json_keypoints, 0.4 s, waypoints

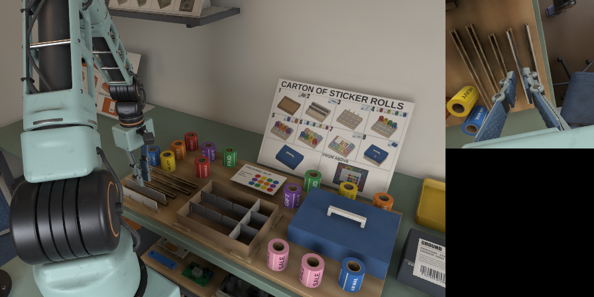R 384 306 86, 0 0 -100, -100 -2 0, 16. Base. Camera -111 -341 664, 69 49 -53, 57 -82 -3
{"arm": {"points": [384.9, 306.0, 206.1, 402.5, 306.4, 86.1, 366.5, 305.7, 86.2]}, "base": [0.0, 0.0, 0.000]}

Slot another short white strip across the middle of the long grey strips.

{"arm": {"points": [385.5, 306.4, 177.7, 403.1, 307.0, 57.6, 367.1, 306.1, 57.7]}, "base": [0.0, -0.2, 0.000]}
